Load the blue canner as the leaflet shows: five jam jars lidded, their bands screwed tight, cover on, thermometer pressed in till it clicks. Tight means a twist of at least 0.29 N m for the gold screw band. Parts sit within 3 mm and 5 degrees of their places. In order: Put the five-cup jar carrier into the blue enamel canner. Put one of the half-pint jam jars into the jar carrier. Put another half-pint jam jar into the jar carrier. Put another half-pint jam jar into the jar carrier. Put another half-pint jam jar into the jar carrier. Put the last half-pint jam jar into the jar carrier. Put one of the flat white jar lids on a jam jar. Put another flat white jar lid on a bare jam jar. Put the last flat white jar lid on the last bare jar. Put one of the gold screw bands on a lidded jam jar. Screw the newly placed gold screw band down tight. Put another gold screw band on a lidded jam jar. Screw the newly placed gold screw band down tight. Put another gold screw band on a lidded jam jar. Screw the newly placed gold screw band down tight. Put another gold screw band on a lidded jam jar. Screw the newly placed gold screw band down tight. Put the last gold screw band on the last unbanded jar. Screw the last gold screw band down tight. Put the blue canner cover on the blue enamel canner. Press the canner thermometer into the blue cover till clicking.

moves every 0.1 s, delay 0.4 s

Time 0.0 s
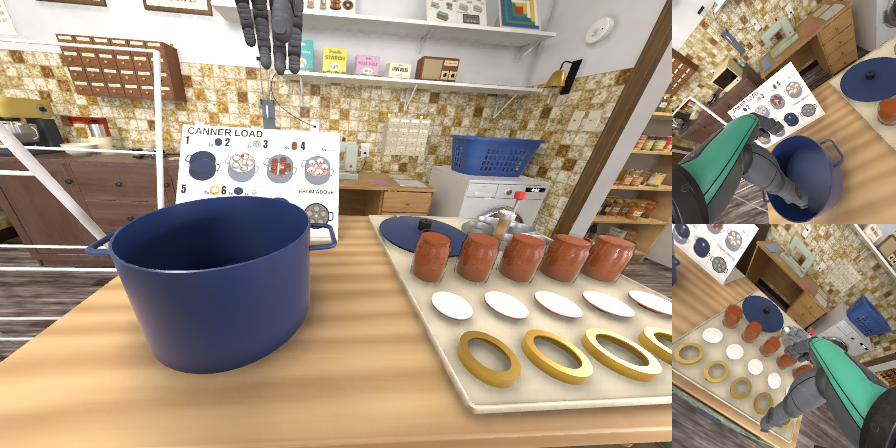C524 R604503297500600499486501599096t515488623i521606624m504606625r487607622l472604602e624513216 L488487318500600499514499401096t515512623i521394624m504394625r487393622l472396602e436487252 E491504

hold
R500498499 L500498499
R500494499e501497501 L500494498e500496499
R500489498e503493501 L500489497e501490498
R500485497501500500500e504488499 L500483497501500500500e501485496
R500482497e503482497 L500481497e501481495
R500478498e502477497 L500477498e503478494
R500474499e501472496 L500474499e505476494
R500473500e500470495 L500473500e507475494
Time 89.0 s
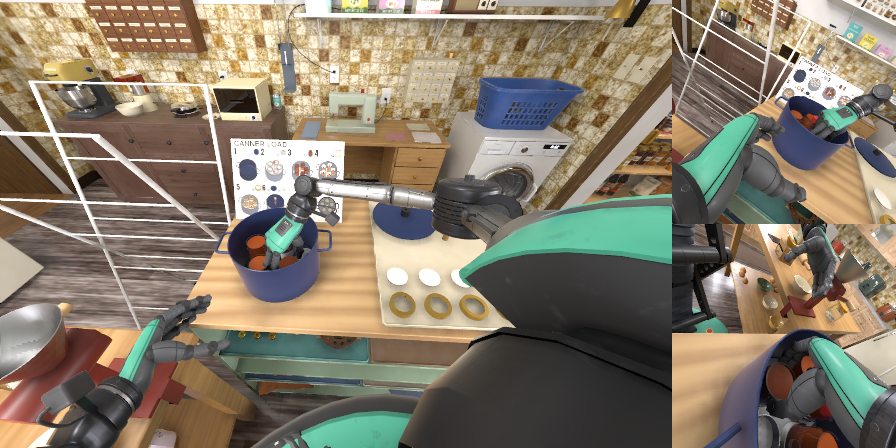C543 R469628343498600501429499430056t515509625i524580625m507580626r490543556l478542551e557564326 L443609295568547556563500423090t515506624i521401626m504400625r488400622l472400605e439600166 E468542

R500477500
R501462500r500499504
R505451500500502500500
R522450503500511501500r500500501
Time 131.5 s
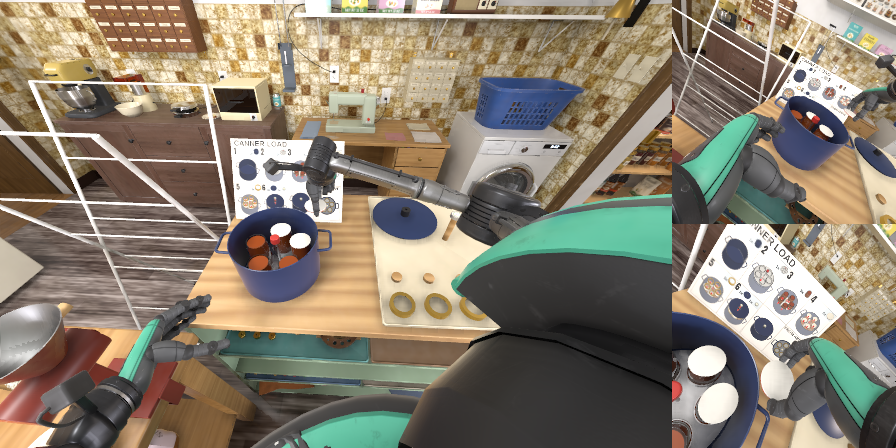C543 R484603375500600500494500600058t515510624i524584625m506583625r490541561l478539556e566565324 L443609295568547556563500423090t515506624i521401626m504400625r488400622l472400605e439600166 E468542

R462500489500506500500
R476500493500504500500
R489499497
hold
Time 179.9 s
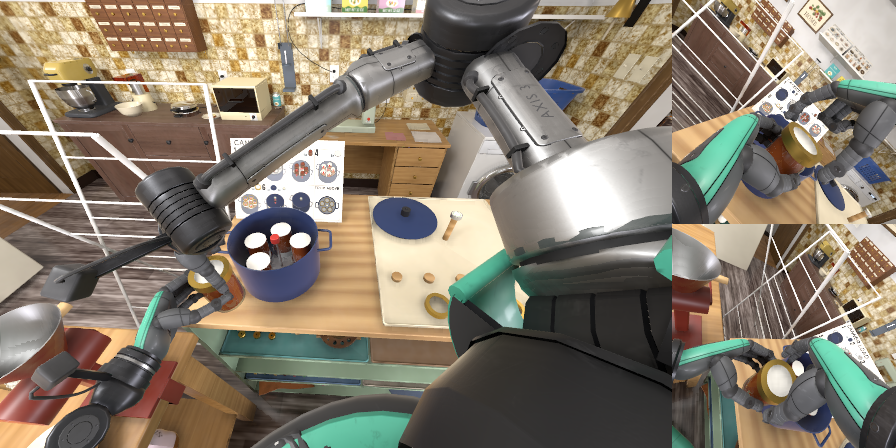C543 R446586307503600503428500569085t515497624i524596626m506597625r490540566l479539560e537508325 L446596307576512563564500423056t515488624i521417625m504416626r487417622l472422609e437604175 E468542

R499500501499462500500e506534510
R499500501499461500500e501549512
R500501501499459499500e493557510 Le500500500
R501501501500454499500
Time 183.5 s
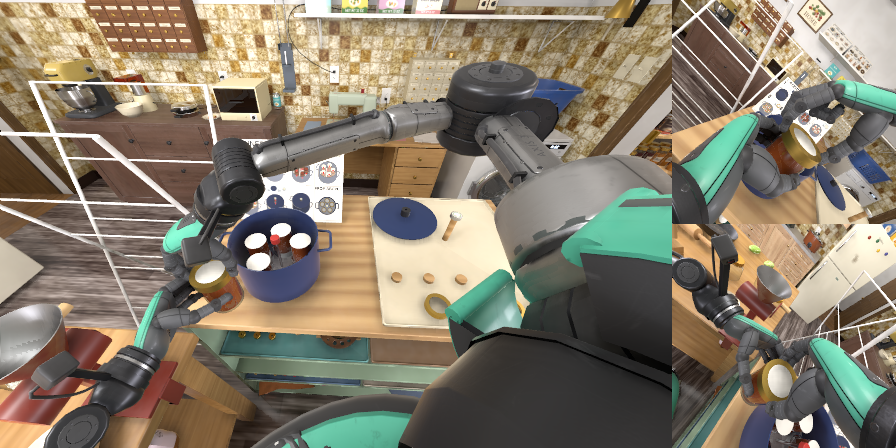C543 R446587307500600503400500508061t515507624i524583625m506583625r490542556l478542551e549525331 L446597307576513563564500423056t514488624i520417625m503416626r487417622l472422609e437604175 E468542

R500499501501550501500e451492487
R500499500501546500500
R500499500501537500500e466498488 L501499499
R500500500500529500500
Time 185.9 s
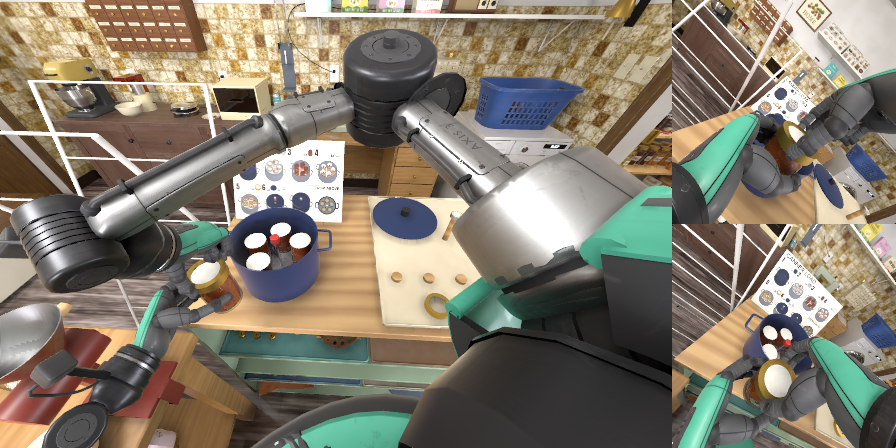C543 R445587307503600501504499600060t525506624i523582625m505580624r490543556l478542551e515518322 L446596307577512562563500422061t515490624i521414626m503413626r487414622l471418609e436604176 E468542

R503498502500495500500t498537493m501485496 L500501498499500501500t500504500i500500501m500499500r500498500l500497499
R508499506500488500500 L499504495497500503500i500505501m500503500r500503500
R516499513500477501500 L499508491495500506500m500503500r500503500
R522500519500465501500e559494517 L500512488493500508500t500499500
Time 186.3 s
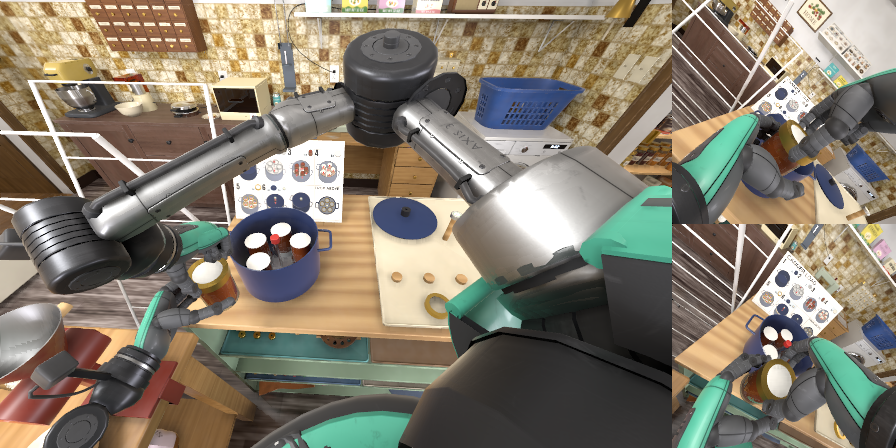C543 R445587307503600501504499600061t521507625i523583625m505582625r490543556l478542551e515518322 L446596307577512562563500422083t515500624i521402625m504402626r487403621l471405607e436604175 E468542

R526499524499456500500 L500515485492500510500
R526499527499450500500 L499516483491500512500
R522499527499450500500t499537493i499481497e581510502 L498516484491500512500
R518499525499453500500e567508495 L498513487492500509500
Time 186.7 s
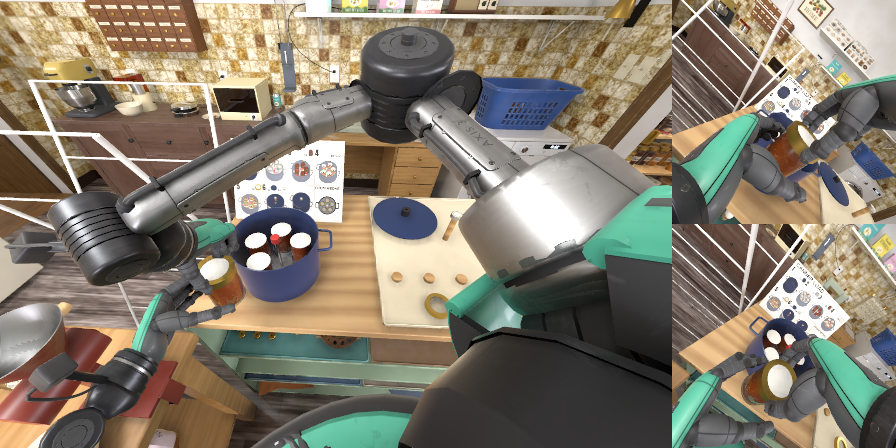C543 R448587310502600501487499599061t517507625i523583625m505582625r490543556l478542551e523518325 L446598305577518562563499422091t515507624i521401626m504399625r487399621l472400605e437603174 E468542

R514498522499456500500e550506492 L498510489494500507500
R510497521499460500500e534505493 L498506492496500505500
R509497520499463500500 L499505495497500503500
R508497520498464500500 L500503497498500502500
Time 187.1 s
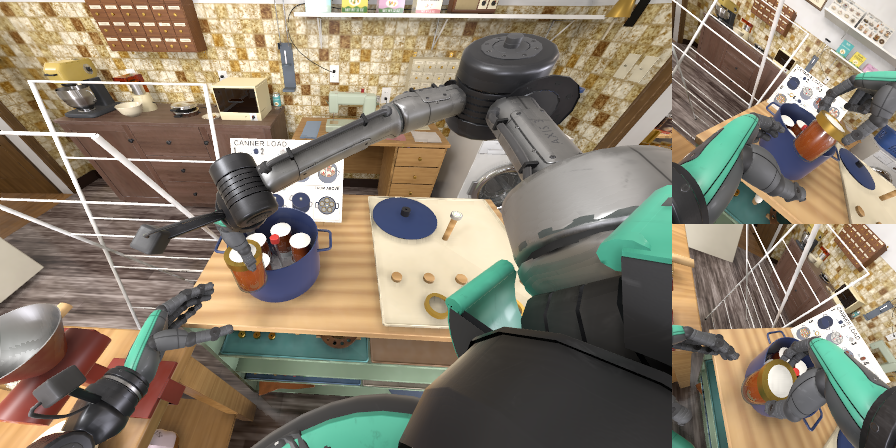C543 R458588320501600500429501570061t516507624i523583625m505583625r490543556l478542551e554519329 L444605299572536559563500423090t515506624i521401625m504400625r487400621l472400605e437601168 E468542

R509497520498464500500e505521502
R508497519498463500500t504536493m501483496e497526505
R509497519499462500500e490530507 L500500500e501501500
R509496519499460499500e480524508 Le499499500
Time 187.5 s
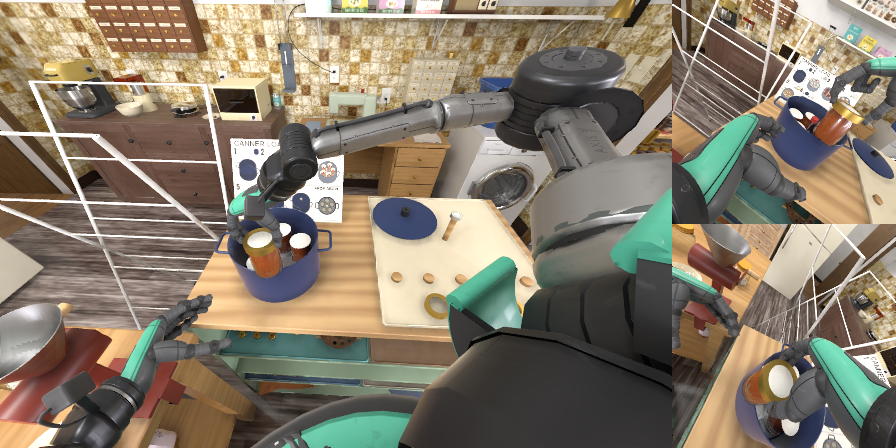C543 R462588327501600500404501526061t514507624i524583625m506583625r490543556l478542551e569522327 L444609295569545556563499423090t515506624i521401625m504400625r487400621l472400605e438600166 E468542

R509497518499462499500e476516507
R506497514499470499500e475505506
R504498509500481499500
R502498504500491499500
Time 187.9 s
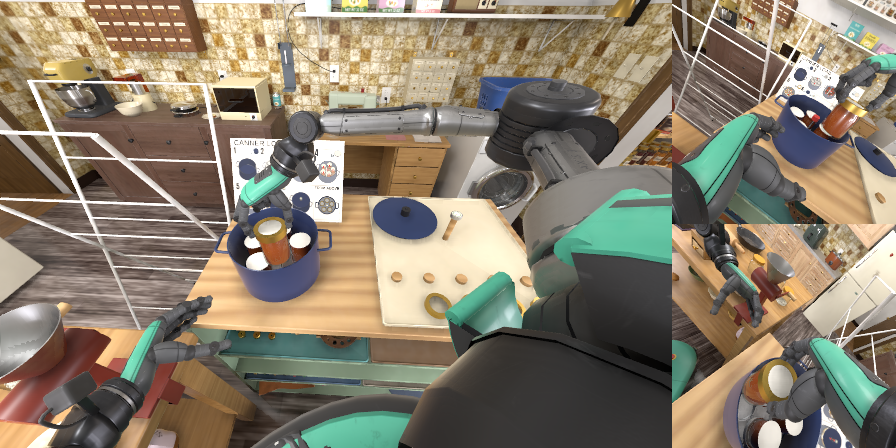C543 R466587336501600498405501469061t514507624i525583625m506583625r490543556l478542551e569531328 L444609295568547556563499423090t515506624i521401625m504400625r487400621l472400605e439600166 E468542

hold
hold
hold
Rt504537493i497481497
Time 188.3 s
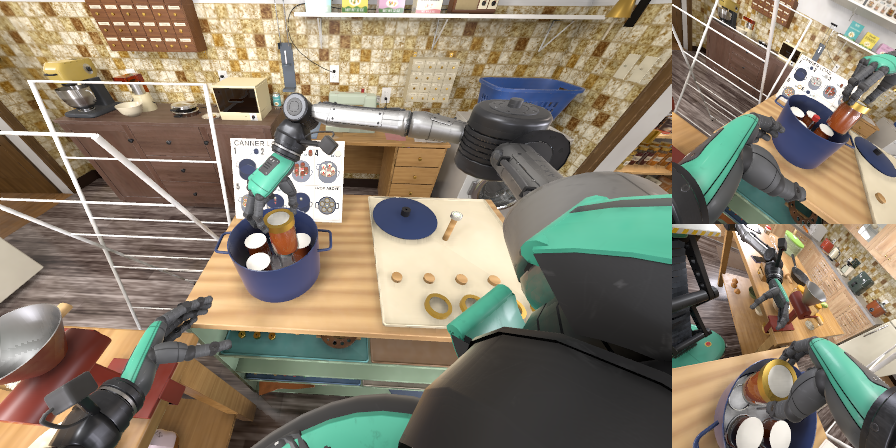C543 R469586342502600498424500435061t514507624i525583625m507583625r490543556l478542551e560536331 L444610295569547556563499423090t515506624i521401625m504400625r487400621l472400605e439600166 E468542

hold
hold
hold
hold
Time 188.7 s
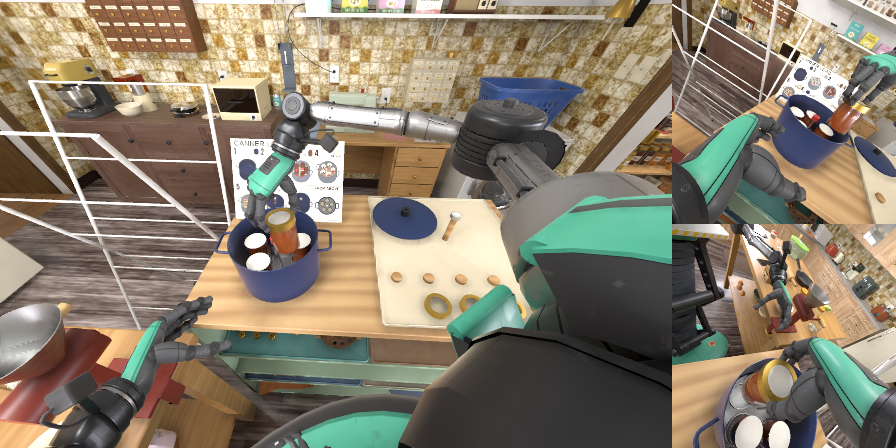C543 R469586343503600498427500431061t514507624i525583625m507583625r490543556l478542551e559536331 L444610295569547556563499423090t515506624i521401625m504400625r487400621l472400605e438600166 E468542

R500498499 L500501499
R500497499
hold
hold
hold
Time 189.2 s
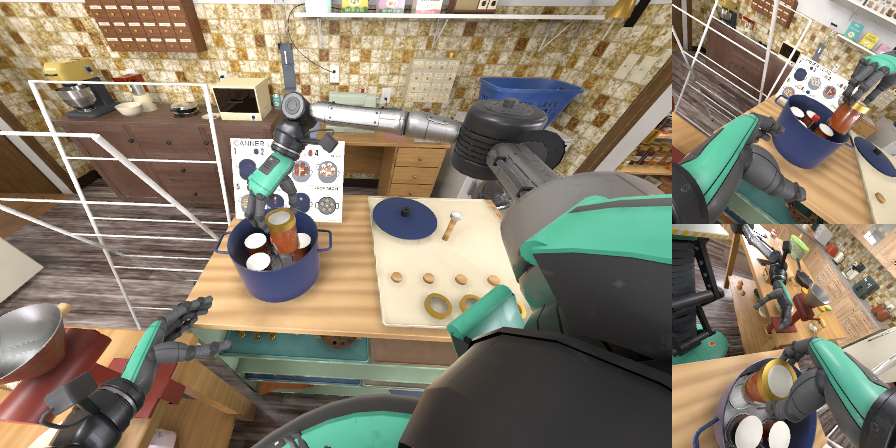C543 R469586343503600498427501431061t515507624i524583625m507583625r490543556l478542551e559536331 L444610295569547556563499423090t515506624i521401625m504400625r487400621l472400605e438600166 E468542

R500507500501499501500
R500518500501499502500
R500533500502499503500
R499543500502499504500
R500551500502500504500e501519499
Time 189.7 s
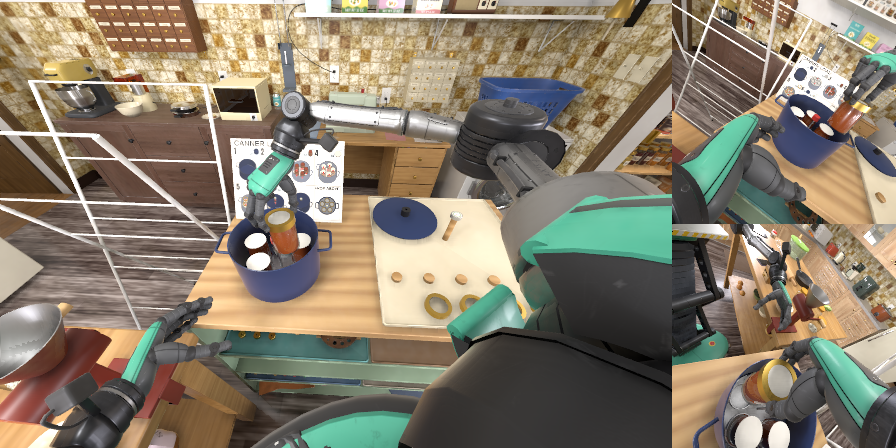C543 R469586343503600498427501431061t515507624i524583625m507583625r490543556l478542551e559536331 L444610295569547556563499423090t515506624i521401625m504400625r487400621l472400605e438600166 E468542

R500552500501500503500e498519499
R500545500e496517499
R500535499e495514499
R500522500
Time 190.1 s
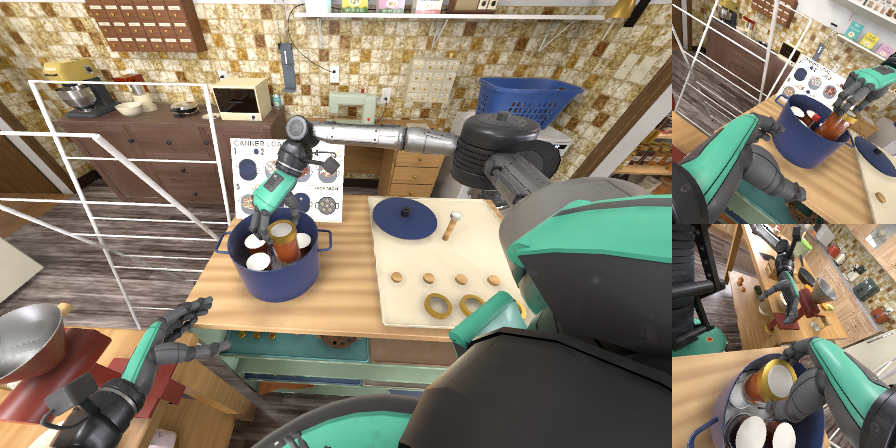C543 R469599343499600500428499430061t516507624i524583625m507583625r490543556l478542551e560541331 L444610295569547556563499423090t515506624i521401625m504400625r487400621l472400605e438600166 E468542

R500515500
R500512500
R500511499 L501500500
R500510499
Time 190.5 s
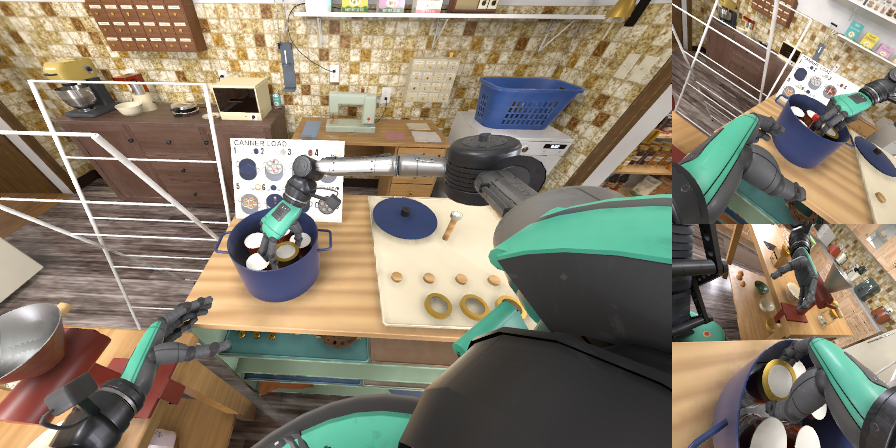C543 R469618343497600501428498430061t516507624i524583625m507583625r490543556l478542551e559548330 L444610295569547556563499423090t515506624i521401625m504400625r487400621l472400605e438600166 E468542

R500509499
R500505500
hold
hold
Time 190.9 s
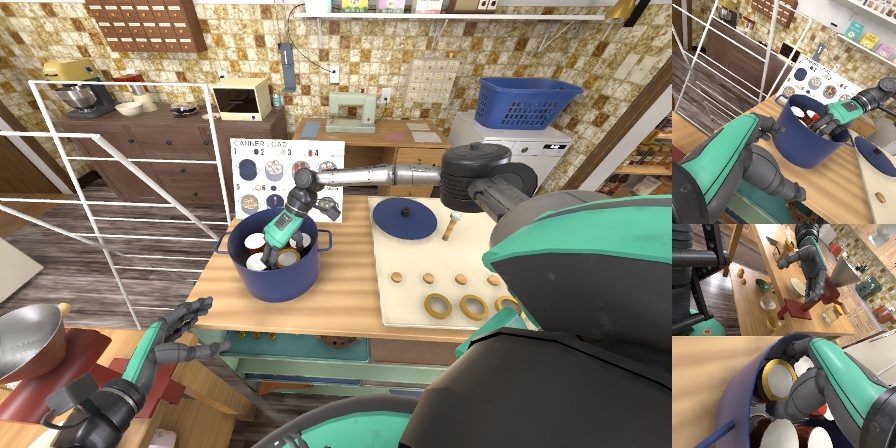C543 R469624343496600501428498430061t516507624i524583625m507583625r490543556l478542551e558551330 L444610295569547556563499423090t515506624i521401625m504400625r487400621l472400605e438600166 E468542

hold
hold
hold
hold
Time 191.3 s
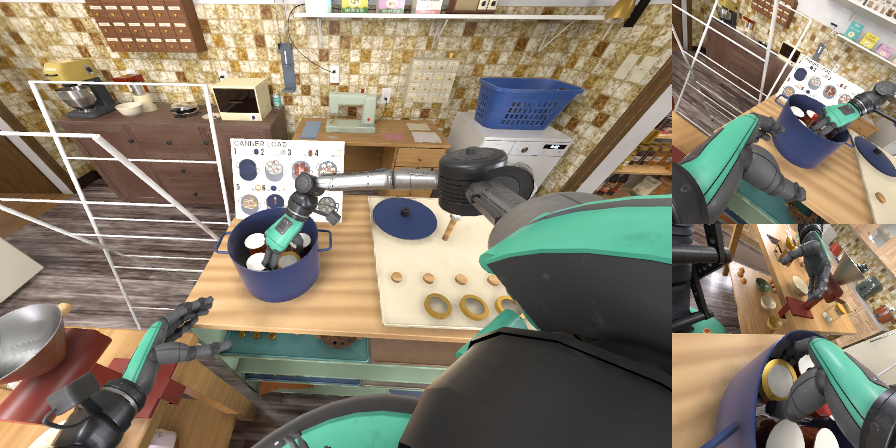C543 R468627343496600501428498430061t516507624i524583625m507583625r490543556l478542551e557553330 L444610295569547556563499423090t515506624i521401625m504400625r487400621l472400605e438600166 E468542

R500502500
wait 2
Rt503528496i498485498m500487497
R500501500t501510500i499495500m500496500
Rt500499500i500501500m500501500
Rt500499500i500501500
Rt500499500i500502500m500502500
Rt500499500i500502500m500502500
Rt500495500i500505500m500506500r500499501l500499501
Rt500496500i499506500m500506500r500499502l500500503
R500499500t500499500i499503500m500504500r500498506l500499503
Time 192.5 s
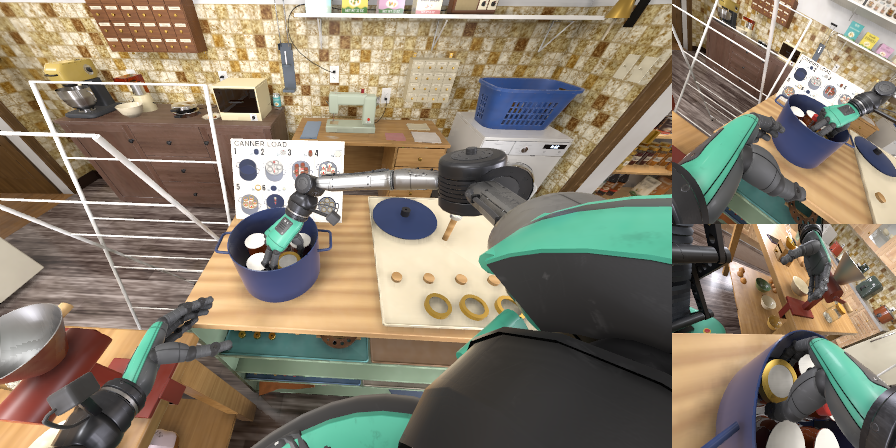C543 R468627343496600501428498430065t516504624i525585625m506585625r490543556l478542551e557553330 L444610295569547556563499423090t515506624i521401625m504400625r487400621l472400605e438600166 E468542

R500497500m500501500r500499504l501498506
R500488500t499502500r500497504
R501477500r500498503l500500503
R502461500r500499503l500500502e509482502
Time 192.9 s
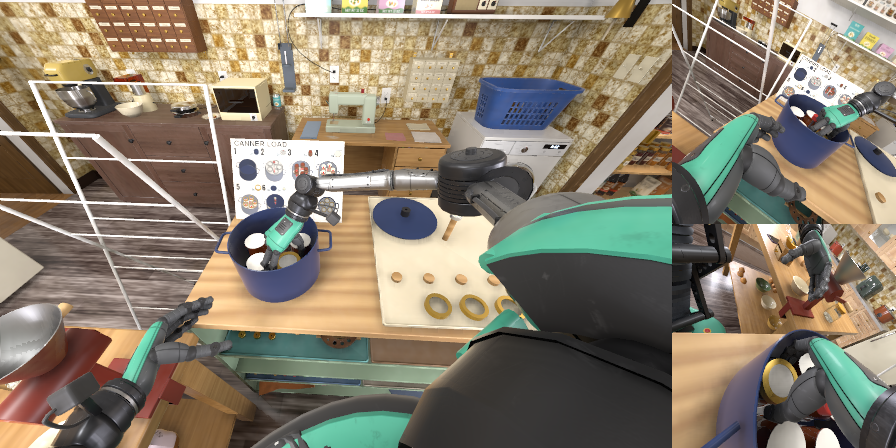C543 R469627343496600501428498430074t516501624i524590625m506590625r490542557l478541552e557553330 L444610295569547556563499423090t515506624i521401625m504400625r487400621l472400605e438600166 E468542

R507451499500501500500t500498500i500503500m500503500e515477501
R527457495501503501500t500497500i500504500m500504500
R549472490502505501500r500501501l501500501
R564493487502507502500r500501501
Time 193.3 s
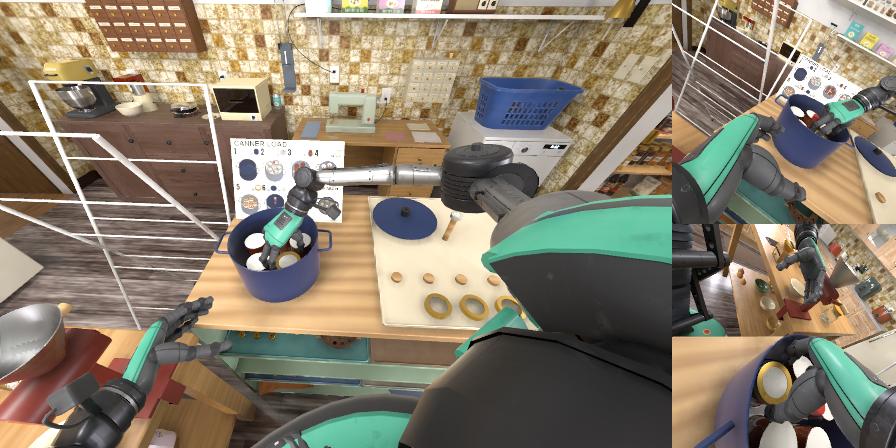C543 R469621343496600501428498430073t515502624i524590625m506591625r490539563l478540558e558551330 L444610295569547556563499423090t515506624i521401625m504400625r487400621l472400605e439600166 E468542

R570507486502507502500r500501501
R571515486502507502500r500500501
R570516486502507501500r500500501
R570516485502508501500
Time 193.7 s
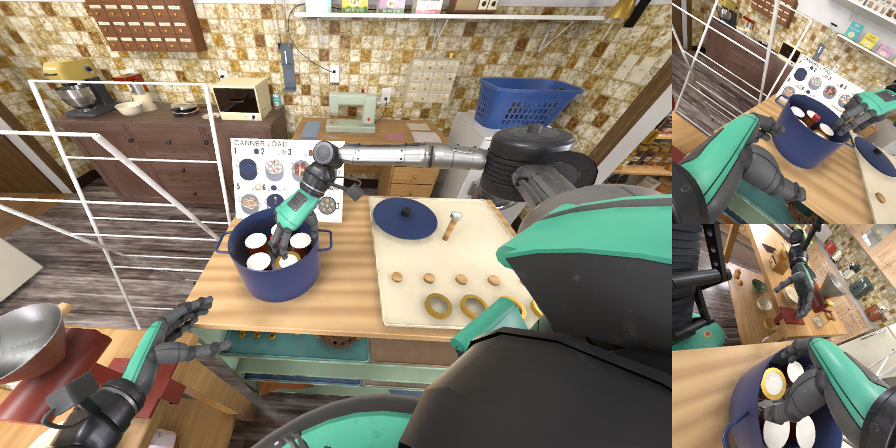C543 R482606341495600504425499434079t515500624i524594625m506594625r490540565l479539559e572543327 L444610295569547556563499423090t515506624i521401625m504400625r487400621l472400605e439600166 E468542

R570515485502508501500
R571515486502508501500e538487442
R571515486503507501500e531488440
R570515486503507501500e523489442
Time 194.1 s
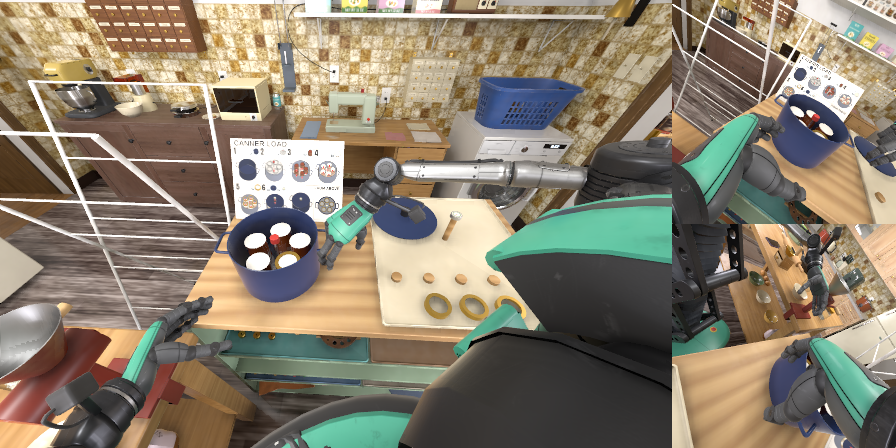C543 R510611335492599508418499442080t515499624i524594625m506595625r490540566l479540560e598541311 L444610295569547556563499423090t515506624i521401625m504400625r487400621l472400605e438600166 E468542

R569515486502507501500e517488445
R567521486502507500500e510492454
R563527487502507500500
R551534490502506500500
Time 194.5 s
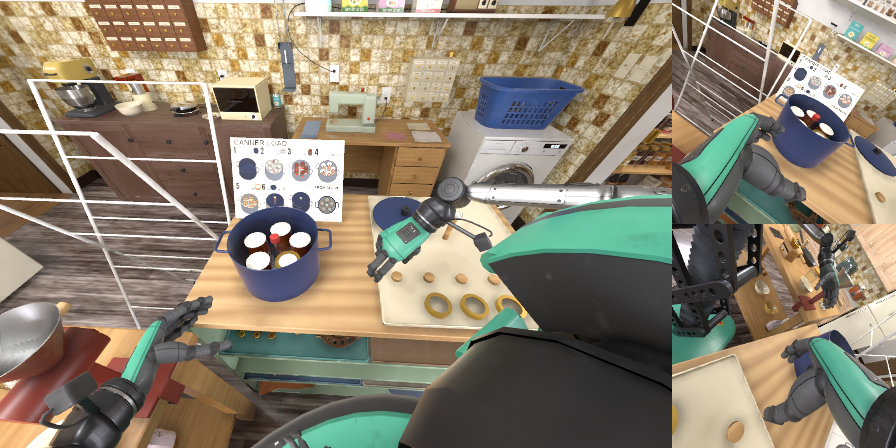C543 R539616329491599514412499452080t515499624i524594625m506595625r490540566l479540560e614536287 L444610295569547556563499423090t515506624i521401625m504400625r487400621l472400605e438600166 E468542

R537538493501504500500
R520534496501502500500
R508525499
R501513500
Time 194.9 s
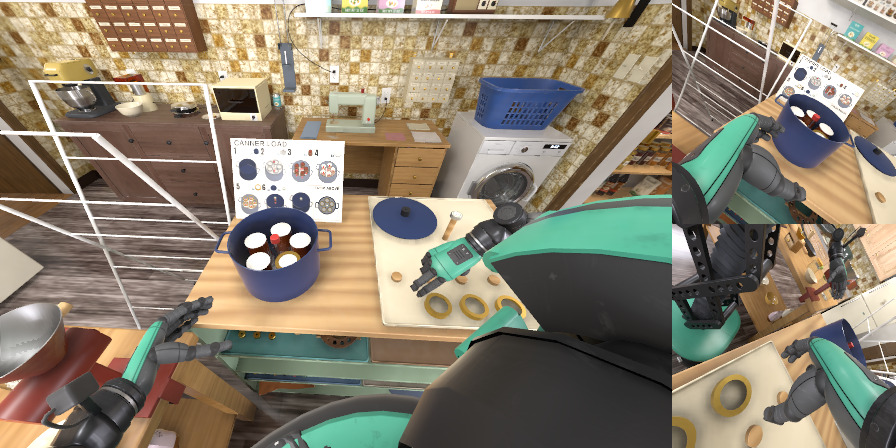C543 R562624325492598518408499460080t515499624i524594625m506595625r490540566l479540560e619533267 L444610295569547556563499423090t515506624i521401625m504400625r487400621l472400605e438600166 E468542

R499504500500500499500
hold
hold
hold
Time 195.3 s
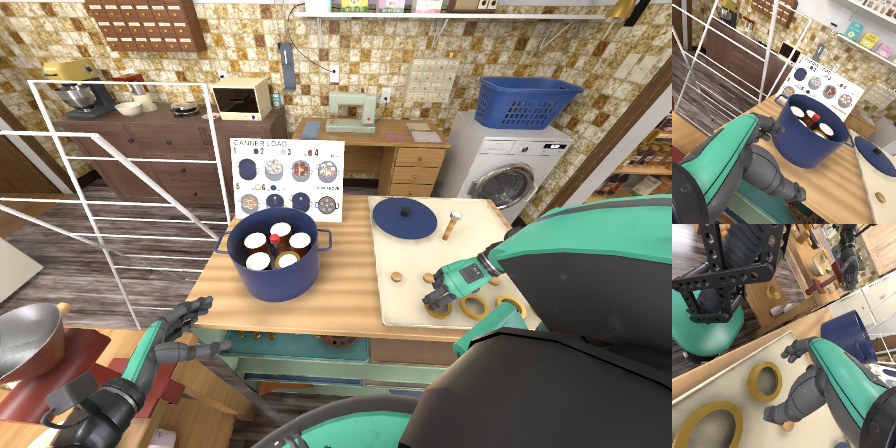C543 R572637323492598520407499464080t515499624i524594625m506595625r490540566l479540560e619535267 L444610295569547556563499423090t515506624i521401625m504400625r487400621l472400605e438600166 E468542

hold
hold
hold
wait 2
R497508501
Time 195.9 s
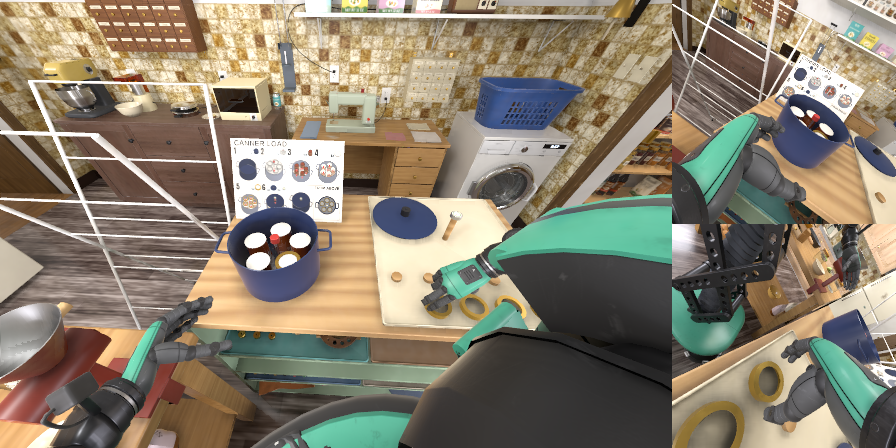C543 R572638323492598520407500464080t515499624i524594625m506595625r490540566l479540560e619536268 L444610295569547556563499423090t515506624i521401625m504400625r487400621l472400605e438600166 E468542

R496516501t500503500i500497500m500497500
R496520501t500509500i500491500m500492500
R499518500t500512500i500488500m500488500
R500511500t500512500i500488500m500488500
R500504499t500504500i500498500m500499500
Rt501518499i499492500m500495499r500501498l500500498
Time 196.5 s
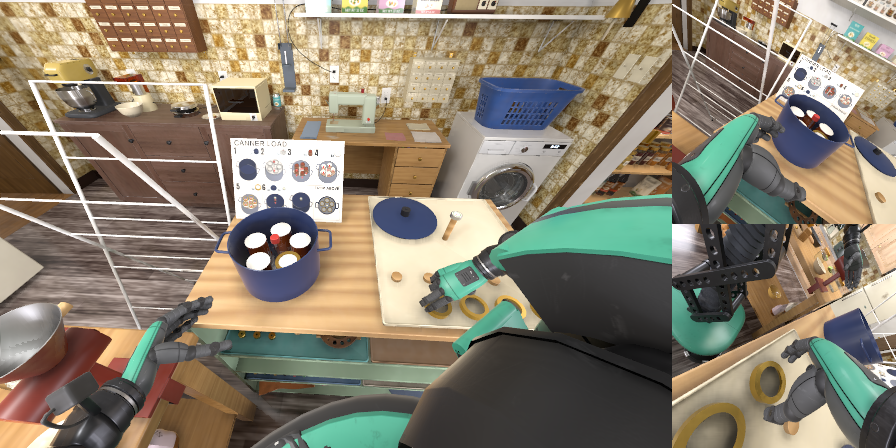C543 R572642323492598520407500464079t515500624i524594625m506594625r490540566l479540560e619537270 L444610295569547556563499423090t515506624i521401625m504400625r487400621l472400605e438600166 E468542

Rt502531496i499486499m500489497r500500497
R500499500t503535494i499483499m499486497l500500497
R500491500t503536493i499479498m499483497r500500497
R500480500r500500497l501500498
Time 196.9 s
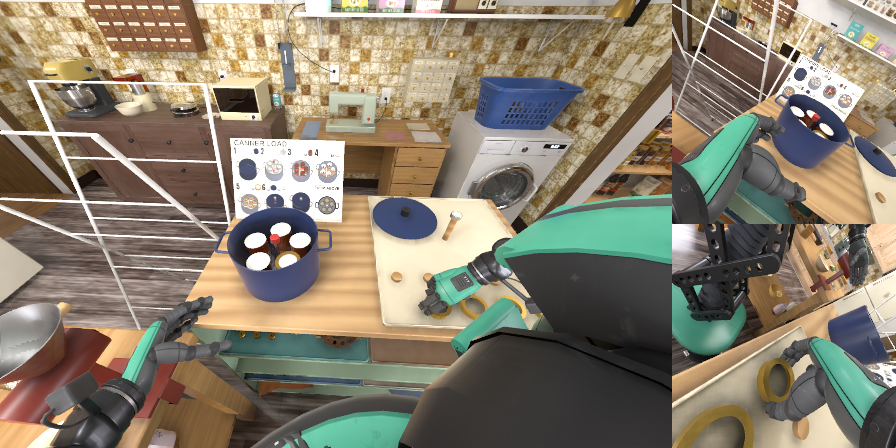C543 R571646323492598520407500464063t515507624i524585625m506584626r490540566l479540560e619539273 L444610295569547556563499423090t515506624i521401625m504400625r487400621l472400605e439600166 E468542

R500465499r500500497l501501498
R500453499r500500497l501501498
R499441500
R494434503m500483496r500501497l500500498
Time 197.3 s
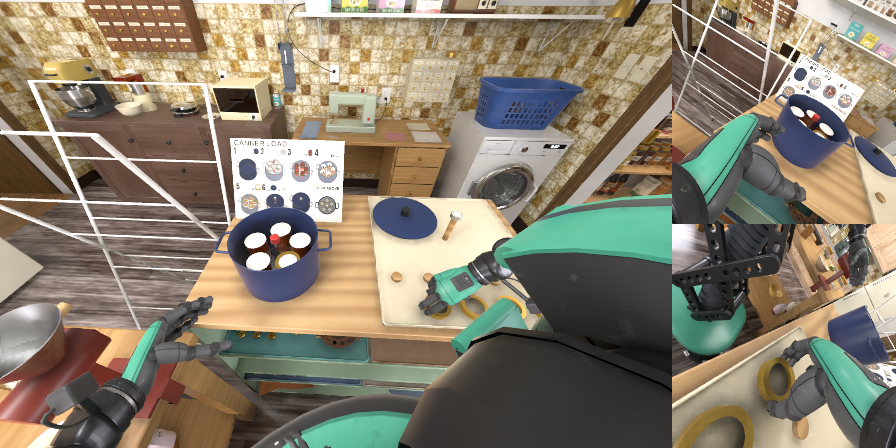C543 R571645323492598520407500464061t514509624i524586625m506584625r490540563l479540557e619538272 L444610295569547556563499423090t515506624i521401625m504400625r487400621l472400605e438600166 E468542

R480437509
R463447517l500500498
R448462524499499500500
R439476528t504536492i498479497r499501499l500501498
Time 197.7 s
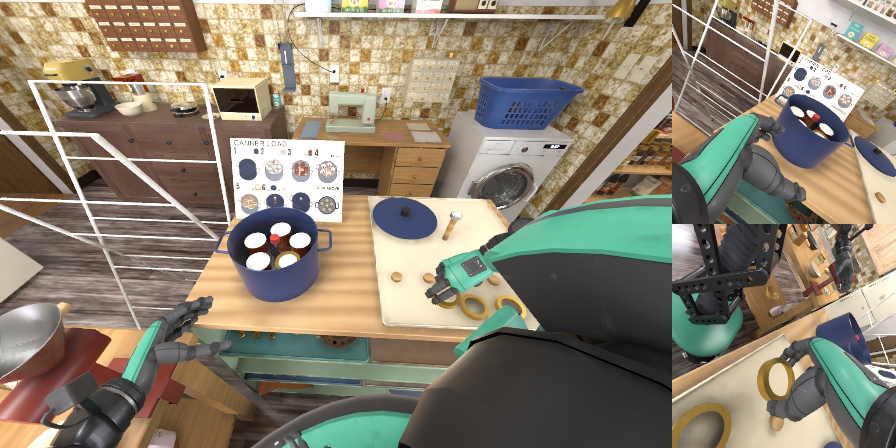C543 R571627323492598520407500464061t514509624i524585625m506584625r491540560l479540554e620532262 L444610295569547556563499423090t515506624i521401625m504400625r487400621l472400605e438600166 E468542

R434488530500498501500
R433494531
R433497530501499501500r500501499l500501500
R433498530501499500500
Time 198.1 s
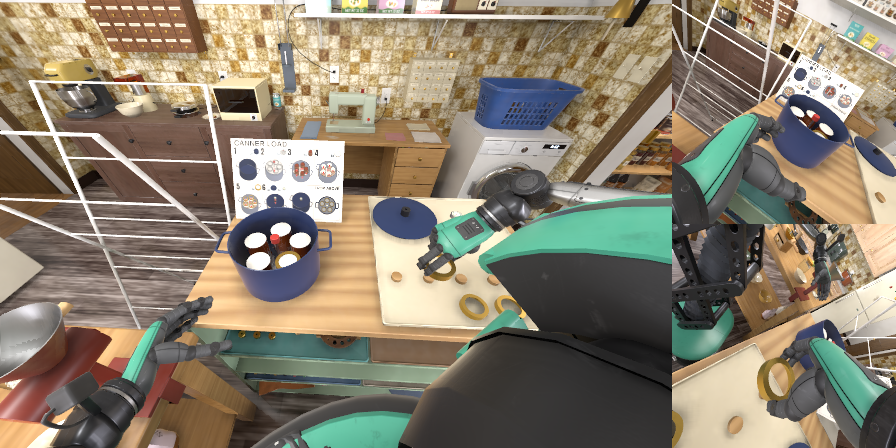C543 R561607328493598520407501464061t514509624i524585625m506584625r491541557l479540552e619528264 L444610295569547556563499423090t515506624i521401625m504400625r487400621l472400605e438600166 E468542

R432499530501499501500
R432500530501498501500
R433500530e453516552
R433499531e448512547
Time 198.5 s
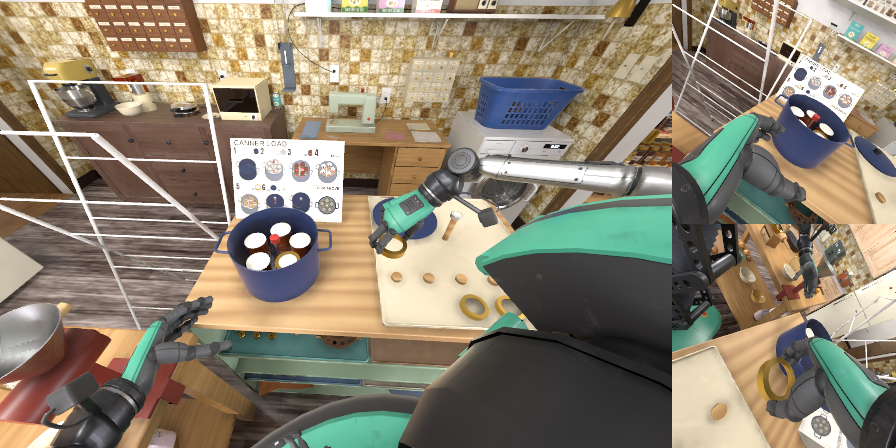C543 R532602341492598519408500461060t515509624i524585625m506584625r490542557l478542551e614534288 L444610295568547556563499423090t515506624i521401625m504400625r487400621l472400605e438600166 E468542

R433498531501499500500e443509542
R433500530e439509536
R433500530501498501500e435508530
R434500529
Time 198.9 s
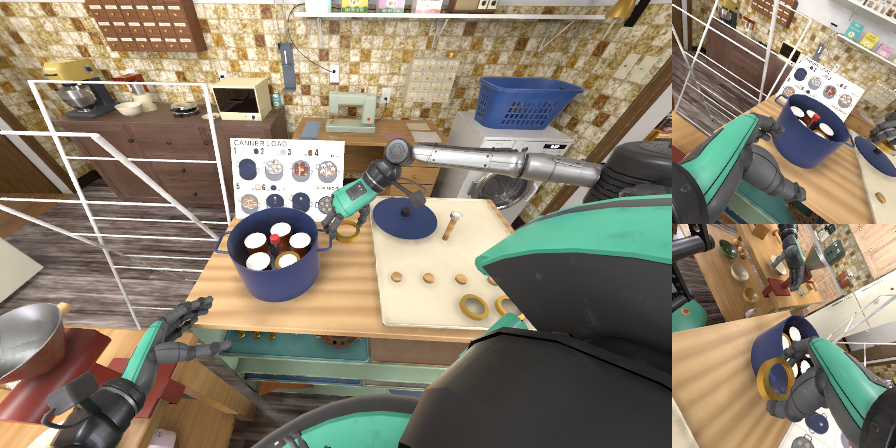C543 R508603351492598518409500459060t515509624i524585625m506584625r490542556l478542551e598542311 L444610295568547556563499423090t515506624i521401625m504400625r487400621l472400605e439600166 E468542

R440499527
R448499524502499500500
R462499518
R474499512
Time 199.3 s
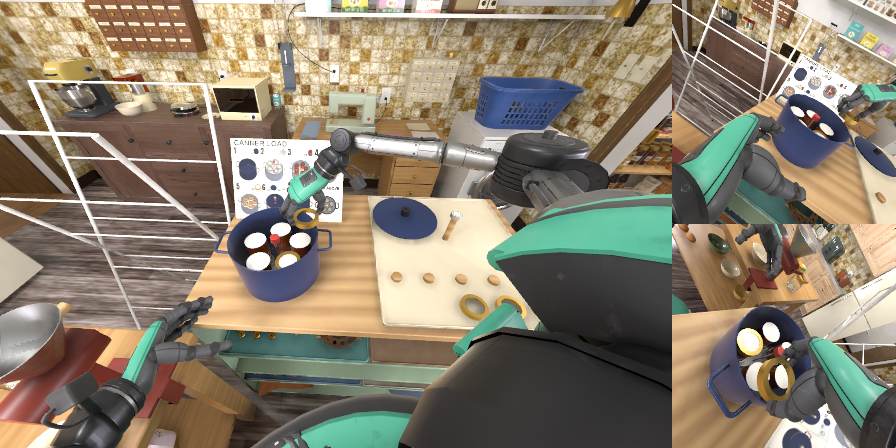C543 R478603365491598518410500457060t515509624i524585625m506584625r490542556l478542551e573545327 L444610295568547556563499423090t515506624i521401625m504400625r487400621l472400605e439600166 E468542

R488499507
hold
hold
hold
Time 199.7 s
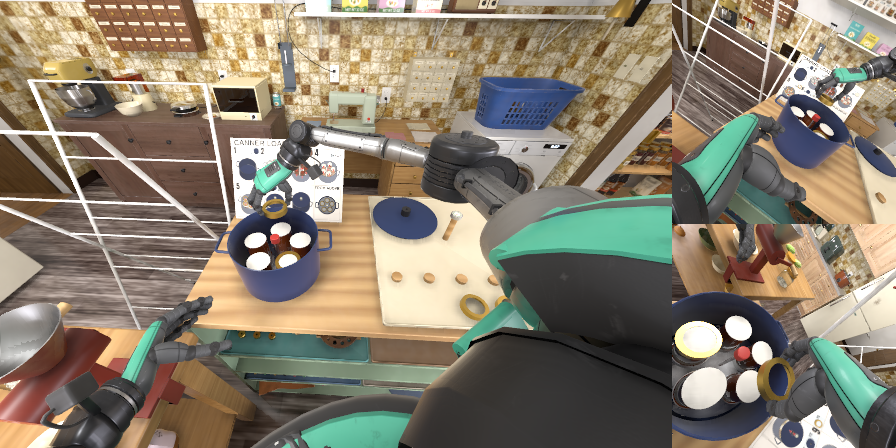C543 R456603374491598518410500456060t515509624i524585625m506584625r490542556l478542551e548547331 L444610295568547556563499423090t515506624i521401625m504400625r487400621l472400605e439600166 E468542

hold
hold
hold
R504509499499500500500
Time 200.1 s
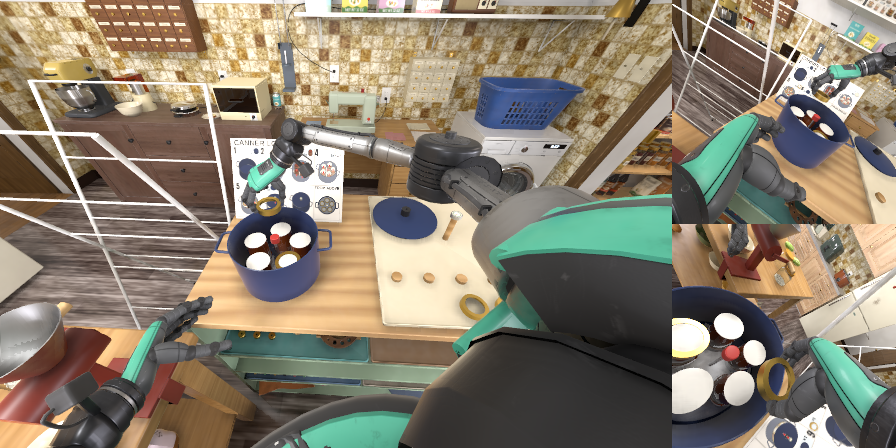C543 R453603376491598519410500456060t515509624i524585625m506584625r490542556l478542551e544547331 L444610295569547556563499423090t515506624i521401625m504400625r487400621l472400605e438600166 E468542

R508520499
R511533498498500500500e505512498
R512540498e505514497
R509537499
R504530499
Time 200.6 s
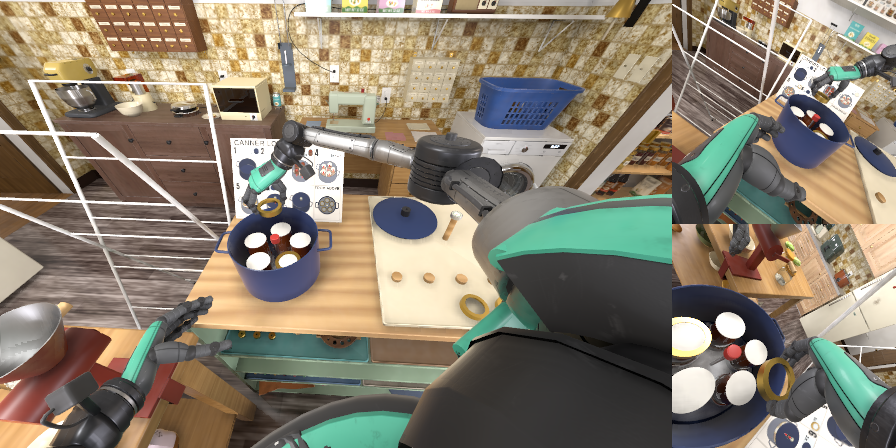C543 R454605376491598518410500456060t515509624i524585625m506584625r490542556l478542551e544548331 L444610295569547556563499423090t515506624i521401625m504400625r487400621l472400605e439600166 E468542

R500520499
R500514499
R500510500
R500510500
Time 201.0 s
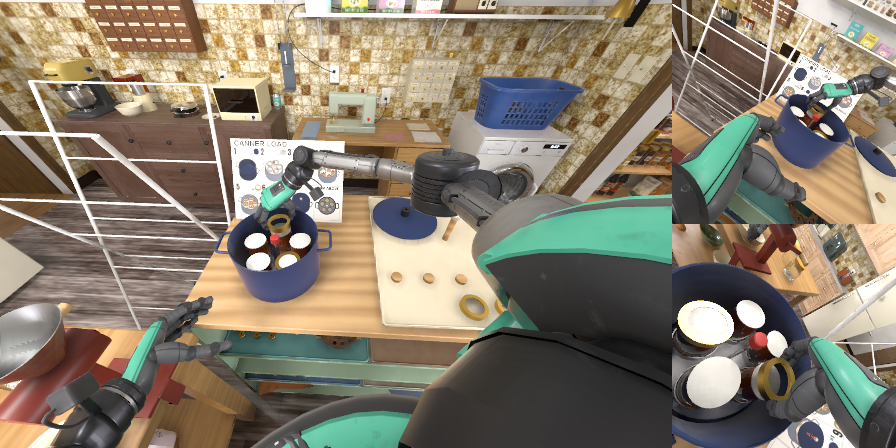C543 R458619375491598517410499456060t515509624i524585625m506584625r490542556l478542551e546554330 L444610295569547556563499423090t515506624i521401625m504400625r487400621l472400605e438600166 E468542

R500508500500504500500
R500507500500509500500
R500507501499516500500t505537493i497480498m500485498r500501500
R500507501499522500500e516493502
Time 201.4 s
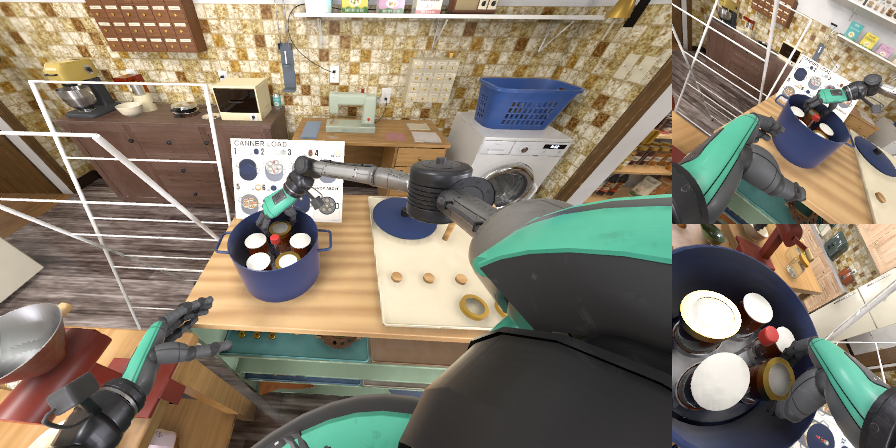C543 R458625375490598517410499456060t515509624i525585625m506583625r490542556l478542551e545557330 L444610295569547556563499423090t515506624i521401625m504400625r487400621l472400605e438600166 E468542

R500507501500527500500
R500507500500530500500
R500507500500528500500
R500506500500524500500
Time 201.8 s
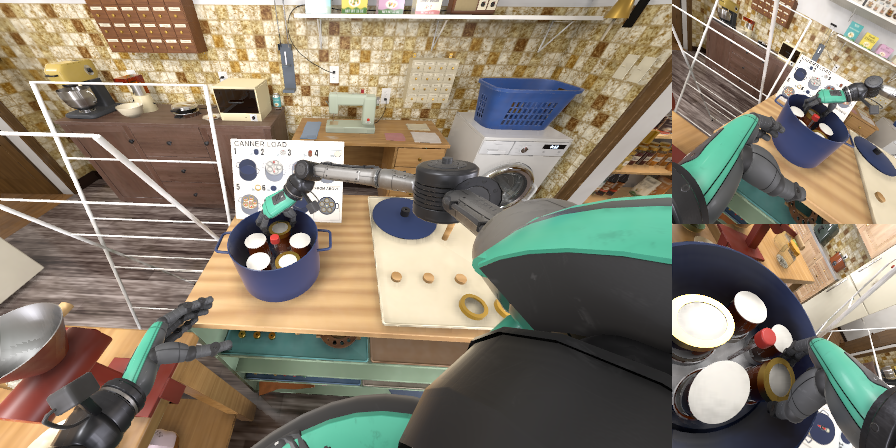C543 R457625376492598518406499467060t514508624i524584625m506583625r490543556l478542551e547557330 L444610295569547556563499423090t515506624i521401625m504400625r487400621l472400605e438600167 E468542

R500506501500518500500
R500507501499512500500
R500506500499507500500e497497501
hold
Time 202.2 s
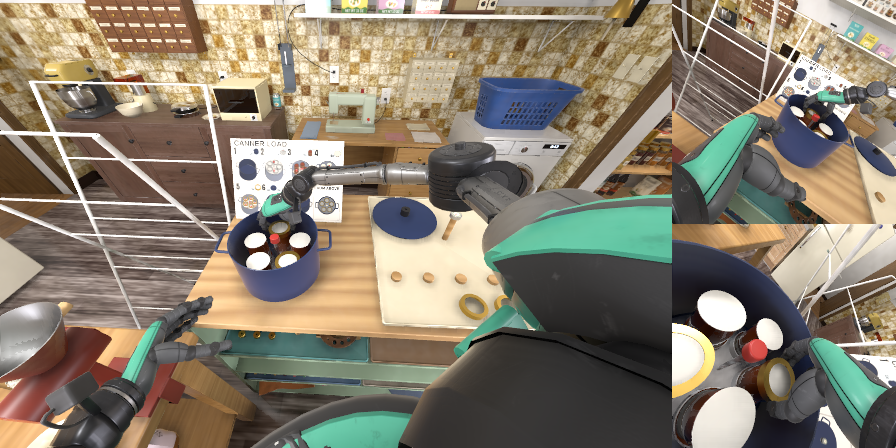C543 R458625376499598520400499505060t514508624i524584625m506583625r490543556l478542551e552551331 L444610295568547556563500423090t515506624i521401625m504400625r487400621l472400605e438600167 E468542

hold
hold
R500498500
R500489500
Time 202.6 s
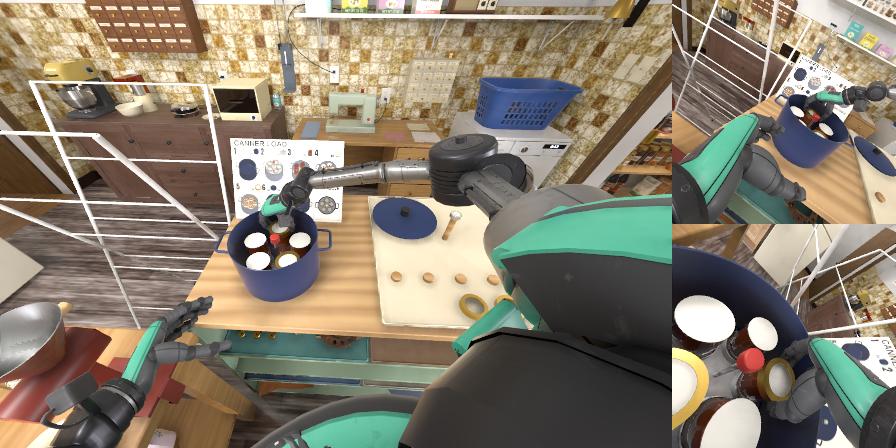C543 R458625376503598519403498523060t514508624i524584625m506583625r490543556l478542551e552548332 L444610295569547556563499423090t515506624i521401625m504400625r487400621l472400605e438600167 E468542

R500477501500500500500
R499465500501497500500
R501457499500486500500
R502451498500473500500
R502446499500462500500
